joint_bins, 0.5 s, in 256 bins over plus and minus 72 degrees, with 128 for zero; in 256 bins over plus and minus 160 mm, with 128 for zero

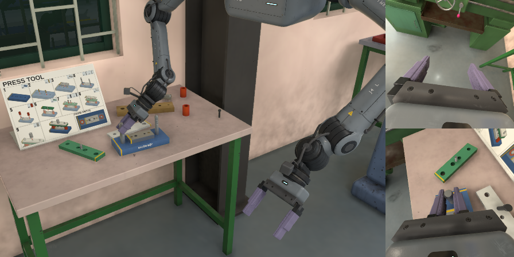R joints 2 56 -71 95 39 -43 -106, 372 -404 93, 67 -29 -68, -39 -92 0, 22. L joints 66 64 -123 94 14 -22 -89, 529 377 194, 73 -13 -67, -18 -98 0, 94. Torso joints 677. Base. Camera 1185 748 854, -64 -60 -48, -69 73 1

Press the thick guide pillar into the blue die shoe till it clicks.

129 129 129 129 127 127 128 86 128 127 128 127 128 128 128 255 129 128 128 128
